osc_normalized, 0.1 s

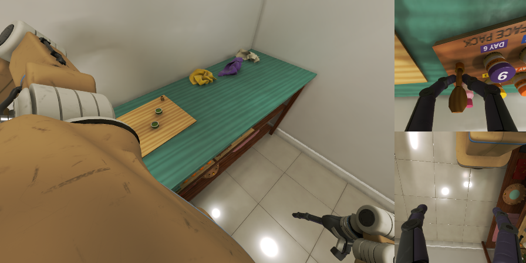R 407 -199 -23, 0 0 -100, 0 100 0, 126, tips 0 -74 146, 0 74 147. L -150 709 74, 1 36 -93, -100 4 0, 7, tips 0 10 146, 0 -14 146. Base. Head 48 51. Camera 67 60 596, 42 47 -78, 74 -67 0

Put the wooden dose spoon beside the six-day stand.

[0.000, 0.000, 0.000, 0.000, 0.000, 0.000, -1.00, 0.000, 0.000, 0.000, 0.000, 0.000, 0.000, 0.001, 0.002, 0.005, 0.000, 0.000, 0.000, 0.79, 0.000, 0.013, 0.002, 0.000, -0.015, 0.002, 0.000, 0.000, 0.000, 0.000, 0.000]
